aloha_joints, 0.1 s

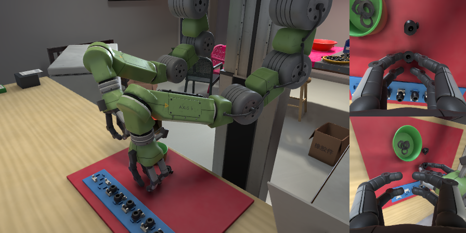R joints 0 -22 74 63 149 147 41, 462 -87 110, -2 44 -90, -2 90 44, 17, tips 19 -17 131, 18 16 131, -18 16 131, -18 -16 131. L joints -20 1 47 59 62 -147 -4, 480 36 27, -10 -1 -99, -10 100 0, 18, tips 18 18 147, 18 -16 147, -18 -16 147, -18 13 146. Torso joints 692. Base. Camera 808 474 508, -62 -64 -45, -72 70 0
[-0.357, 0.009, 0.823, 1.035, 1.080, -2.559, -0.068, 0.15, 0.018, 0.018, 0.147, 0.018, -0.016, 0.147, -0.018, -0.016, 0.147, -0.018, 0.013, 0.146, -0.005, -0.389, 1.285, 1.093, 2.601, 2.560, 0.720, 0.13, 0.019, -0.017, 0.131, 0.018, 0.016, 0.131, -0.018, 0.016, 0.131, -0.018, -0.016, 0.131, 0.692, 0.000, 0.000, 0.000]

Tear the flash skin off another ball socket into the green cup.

[-0.357, 0.001, 0.859, 1.019, 1.102, -2.589, -0.042, 0.00, 0.018, -0.009, 0.133, 0.018, 0.021, 0.125, -0.018, 0.018, 0.126, -0.018, -0.020, 0.126, -0.005, -0.390, 1.286, 1.094, 2.600, 2.560, 0.720, 0.13, 0.019, -0.017, 0.131, 0.018, 0.016, 0.131, -0.018, 0.016, 0.131, -0.018, -0.016, 0.131, 0.692, 0.000, 0.000, 0.000]
